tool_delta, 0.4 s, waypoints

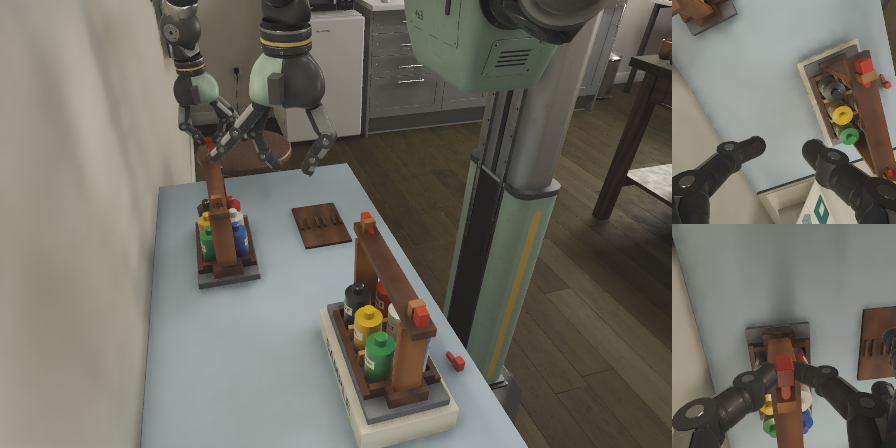R -286 436 968, 7 100 3, 96 -7 26, 7, tips 0 -13 144, 23 80 144, 0 12 146, -23 78 145. L -60 291 569, -1 100 2, 98 2 -21, 28, tips 0 23 145, 23 -101 131, 0 -22 146, -23 -100 131. Base. Camera 657, 0 57 82, 100 0 0

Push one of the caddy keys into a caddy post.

R501499509500500500493t500520489i500497501m500468481r500499500 L501500500500500500501t500500500i500498498m500500500r500496496 B500500500
